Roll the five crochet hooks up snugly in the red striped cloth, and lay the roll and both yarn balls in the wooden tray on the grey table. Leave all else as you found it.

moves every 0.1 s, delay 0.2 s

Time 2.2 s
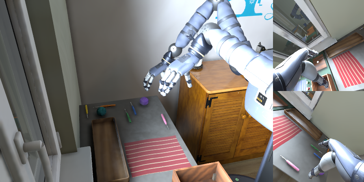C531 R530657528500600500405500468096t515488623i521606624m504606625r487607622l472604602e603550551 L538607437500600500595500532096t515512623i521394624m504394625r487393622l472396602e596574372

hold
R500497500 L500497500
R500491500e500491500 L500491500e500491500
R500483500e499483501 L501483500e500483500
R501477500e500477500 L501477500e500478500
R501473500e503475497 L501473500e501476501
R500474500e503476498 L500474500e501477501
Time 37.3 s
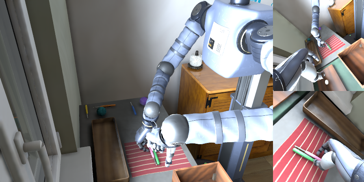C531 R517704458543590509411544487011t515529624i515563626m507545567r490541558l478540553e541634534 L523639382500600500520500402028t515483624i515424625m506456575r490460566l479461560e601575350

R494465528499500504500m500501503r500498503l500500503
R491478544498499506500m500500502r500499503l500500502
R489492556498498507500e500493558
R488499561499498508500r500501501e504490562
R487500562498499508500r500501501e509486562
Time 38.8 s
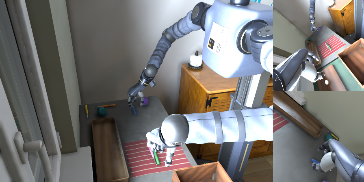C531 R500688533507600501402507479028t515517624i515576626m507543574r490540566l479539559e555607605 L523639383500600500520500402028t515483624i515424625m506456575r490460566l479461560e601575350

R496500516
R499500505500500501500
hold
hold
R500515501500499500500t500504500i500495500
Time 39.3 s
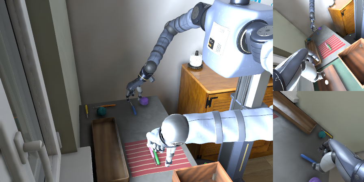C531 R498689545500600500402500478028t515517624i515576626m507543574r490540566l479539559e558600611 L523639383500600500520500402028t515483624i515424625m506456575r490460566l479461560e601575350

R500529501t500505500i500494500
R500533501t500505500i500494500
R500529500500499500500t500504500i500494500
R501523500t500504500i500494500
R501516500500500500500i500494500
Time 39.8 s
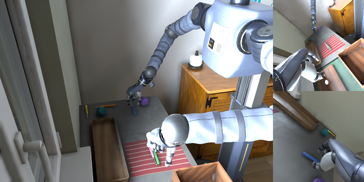C531 R497698546500600500403500477022t515521624i515571626m507543574r490540566l479539559e558605608 L523639383500600500520500402028t515483624i515424625m506456575r490460566l479461560e601575350

R500509500t500504500i500494500
R500504500t500504500i500494500
Rt500504500i501493500
Rt500504500i501493500
Rt500504500i501493500
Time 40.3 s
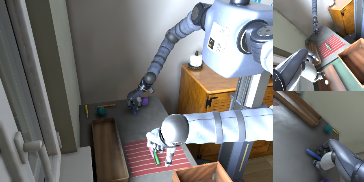C531 R498706545500600500403500477012t515526624i515563626m507543574r490540566l479539559e559610605 L523639382500600500520500402028t515483624i515424625m506456575r490460566l479461560e601575350

Rt500504500i501493499
Rt500505500i500498499
Rt500501500i500497499
Rt500505499i501493498r500500499
Rt501509497i502488496m500500497r500500497l501501498
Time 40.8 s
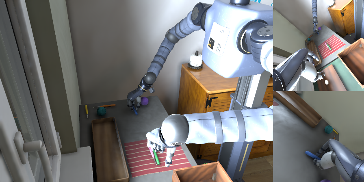C531 R498706545500600500403500477004t515530625i516555626m507543574r490540566l479539559e559610605 L523639382500600500520500402028t515483624i515424625m506456575r490460566l479461560e601575350

Rt501512496i503486495
Ri502487495m500500497r500500497l501501497
R500498500t501512497m500500497r500500497
R500486500m500500497l500500498
R500471499i502487496m500500497r500500497l500500498
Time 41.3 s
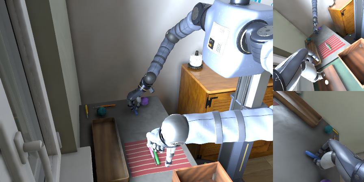C531 R498706546500600500403500477002t515532624i517554626m507543571r490540563l479540557e559610605 L523639382500600500520500402028t515483624i515424625m506456575r490460566l479461560e601575350

R500461492500500499500
R502459482501501498500m500500497r500501497l500501498e490483506
R506472464501501495500
R508488448501501493500t501513496m500500497r500501498l500501498
R509497440502501492500
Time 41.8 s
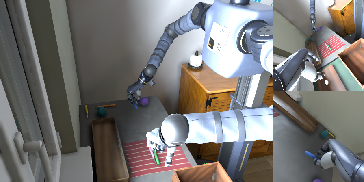C531 R498691542501600501403501477002t515531625i516553626m507544567r490540559l479540554e557603609 L523639383500600500520500402028t515483624i515424625m506456575r490460566l479461560e601575350

R510499439502501492500m500501498r500501498l500501498
R510501439502501492500e478533453
R510501440502502492500e478529449
R510500440502502492500m500501499r499501499e481526446
R510500439502501492500e484522443
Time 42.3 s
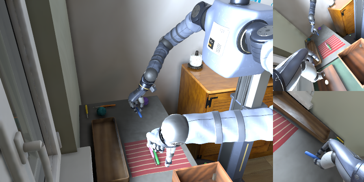C531 R504688511515599503403516480002t515531624i516553626m507544564r490542556l478541551e547619590 L523639382500600500520500402028t515483624i515424625m506456575r490460566l479461560e601575350

R510501439502501492500e486518440
R510501440502502493500e488513439
R510500440502502493500
R510500440502501492500
R509503443502501493500
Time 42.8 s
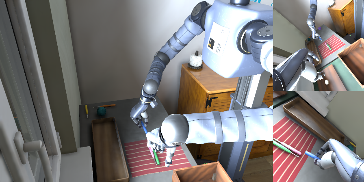C531 R509688479530595506406531484003t515532624i516553626m507545563r490542556l478542551e538630558 L523639382500600500520500402028t515483624i515424625m506456575r490460566l479461560e601575350

R508507448501501494500
R507515462501501495500
R504523477
R502525490e504500486
R501523497499500500500e499498494
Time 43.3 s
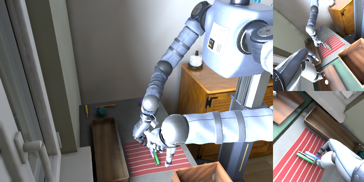C531 R515692450543590509411544487003t515532624i516553626m507545563r490542556l478542551e538631527 L523639382500600500520500402028t515483624i515424625m506456575r490460566l479461560e601575350

R499520501e495496497
R500518501e495496498
R500510500e497497498
R500503500
hold
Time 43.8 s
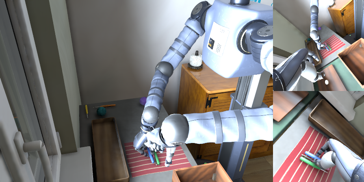C531 R515704448543590509411544487003t515532624i516553626m507545563r490542556l478542551e538629523 L523639383500600500520500402028t515483624i515424625m506456575r490460566l479461560e601575350

hold
R500499500t501509497i501491497r500501500
Rt500503499i500497499r500501500
R500498500t500499500i500501500r500499500
Rt500498500i500502500r500499500
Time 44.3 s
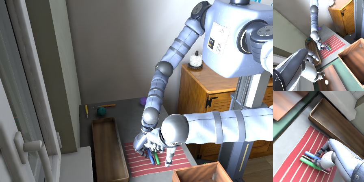C531 R515705447543590509411544487003t515531624i516553626m507545563r490543556l478542551e537629522 L523639382500600500520500402028t515483624i515424625m506456575r490460566l479461560e601575350

Rt500497500i500503500
Rt500496500i499504500
Rt500497500i499509499m500498503r500500503l500499504
Rt500501500m500499504r500499503l500499503
Rt500503500i499505500m500499507r500499507l501498506
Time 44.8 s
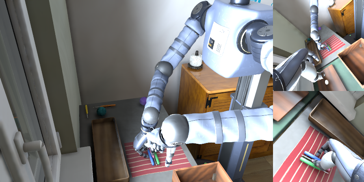C531 R515704447543590509411544487009t515527624i516557626m507545563r490542556l478542551e537629523 L523639382500600500520500402028t515483624i515424625m506456575r490460566l479461560e601575350

R500499500m500500504l500499503
Rt500502500l500500503 L500499500
Rm500499504r500500502l500500502e498503501 Le500502500
Rr500500502e497507503 Le501505499
Rr500500502e497509503 Le501507499
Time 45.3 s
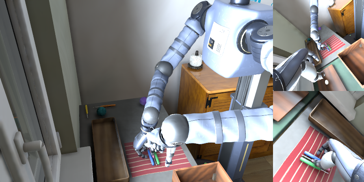C531 R515704447543590509411544487009t515530624i515564626m507544569r490541563l478540557e537629523 L523639382500600500520500402028t515483624i515424625m506456575r490460566l479461560e601575350

R500499500m499500502r500500502l501500501e497510503 Le501508499
Rm499501502e496512504 Le501510499
R500499501e495514504 Le502512499
Rm500501501e495514504 L500498500e501514499
Rl500499501e495515503 Le501514500
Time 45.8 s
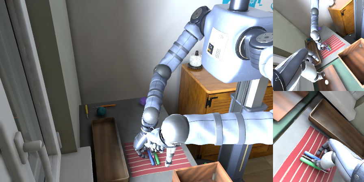C531 R515704447543590509411544487008t515530624i515564626m506543574r490541566l479540559e536634524 L523639382500600500520500402028t515483624i515424625m506456575r490460566l479461560e602579350

Re495516502 Le501515499
Re494516502 Le500516500
Re494516502 L500500501e500516500
Re495516501 Le500516500
Re495516500 Le499516500
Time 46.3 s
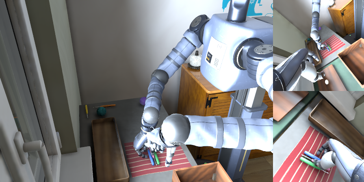C531 R515704448543590509411544487009t515530624i515564626m506544574r490541566l479539560e533642526 L523639382500600500520500402028t515483624i515424625m506456575r490460566l479461560e603587350

Re495516500 Le499516500
Re495516500 Le499516500
Re494515499 Le498516500
Re494515499 Le498516500
R500500500e495514499 Le498515500
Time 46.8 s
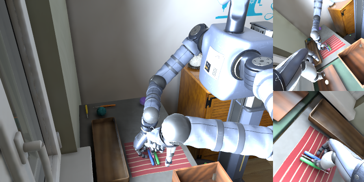C531 R515704447543590509411544487009t515530624i515564626m506544574r490541566l479539560e530651527 L523639382499600500520500402028t515483624i515424625m506456575r490460566l479461560e602596349

R500501500e496511499 Le498512500
Re497508499 Le498509500
L500501500
Re499504499 Le499505500
hold
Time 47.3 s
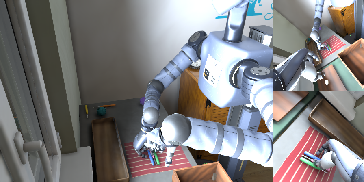C531 R515704447543590509411544487009t515530624i515564626m506544574r490541566l479539560e528658527 L523639382500600500520500402028t515483624i515424625m506456575r490460566l479461560e601603350

hold
hold
hold
R500485501t500497500i500503499e493494500
R498468503500499500500t500488500i500512499e482482504
R491462515498494501500t500488500i500513500e472471519
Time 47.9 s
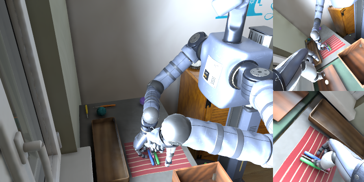C531 R515704447543590509411544487009t515530624i515564626m506544574r490541566l479539560e527659527 L523639382500600500520500402028t515483624i515424625m506456575r490460566l479461560e601604350

R484467530497488502500i500510500e478478536
R476480545495482503500t500496500
R471493554494478503500
R470499558494477503500
R470500558494477504500
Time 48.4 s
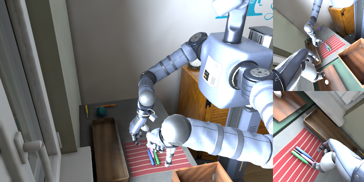C531 R509688459538592511413540470027t515518624i515576625m506544575r490541566l479539560e518649541 L523639382500600500520500402028t515483624i515424625m506456575r490460566l479461560e601604350

R470501558494477504500
R470501558494477504500
R470500558493477504500
R469500558493476504500
R469501559494476504500
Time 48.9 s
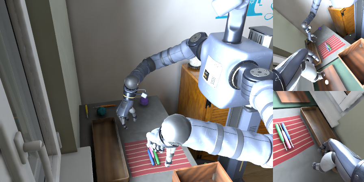C531 R492688491526596515432528432028t515517624i515576625m506544575r490541566l479539560e523643576 L523639382500600500520500402028t515483624i515424625m506456575r490460566l479461560e601604350

R469501559494477504500
R470501558494477504500
R470501558494476504500
R470501558494476504500
R471501556494477504500
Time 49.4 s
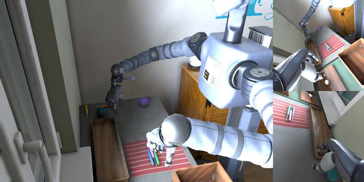C531 R475688522513599511466515407028t515517624i515576625m506544575r490541566l479539560e531635595 L523639382500600500520500402028t515483624i515424625m506456575r490460566l479461560e601604350

R474500550494480504500
R477500543495482504500
R481500536497485503500
R485501528498488502500
R491501516499493502500
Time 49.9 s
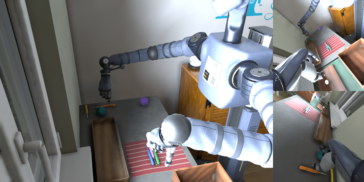C531 R459689551503600502504502400028t515517624i515576625m506544575r490541566l479539560e529633593 L523639382500600500520500402028t515483624i515424625m506456575r490460566l479461560e601604350

hold
hold
hold
R499514501501498500500t500507500i500496500
R498529502500496500500
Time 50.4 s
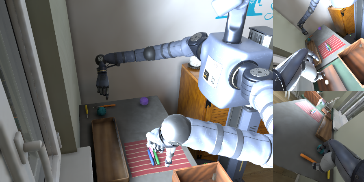C531 R455689558500600500515500401028t515517624i515576625m506544575r490541566l479539560e525632588 L523639382500600500520500402028t515483624i515424625m506456575r490460566l479461560e601604350

R499534501i500496500e491507484
R500530500500499500500t500505500i500496500
R500522500t500504500i500496500
R501516500t500504500i500496500
R500509500t500505500i500496500
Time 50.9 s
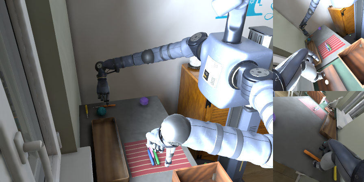C531 R455702559500600500519500402019t515524625i515572625m506544574r490541566l479539560e522635582 L523639382500600500520500402028t515483624i515424625m506456575r490460566l479461560e601604350

R500504500t500505500i500496500
Rt500504500i500496500
R500501500t500505500i500496500
Rt500505500i500496500
Rt500505500i500496500
